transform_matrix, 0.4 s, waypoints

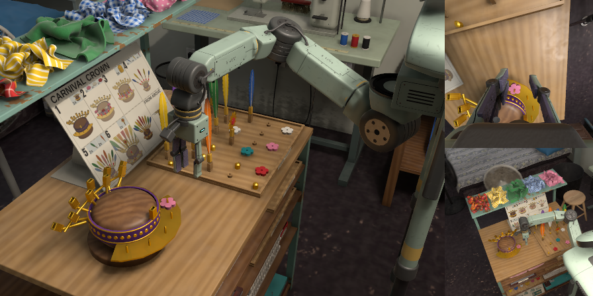R 648 251 147, 1 0 -100, -98 21 -1, 41. Base. Camera 154 1132 874, 35 -76 -56, -91 -42 1
matrix: -0.214 -0.977 0.010 0.648 -0.977 0.214 0.003 0.251 -0.005 -0.009 -1.000 0.147; gripper: 0.041
base: 0.000 0.000 0.000

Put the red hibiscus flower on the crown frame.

matrix: 0.280 -0.960 0.007 0.608 -0.960 -0.280 -0.001 0.168 0.002 -0.006 -1.000 0.117
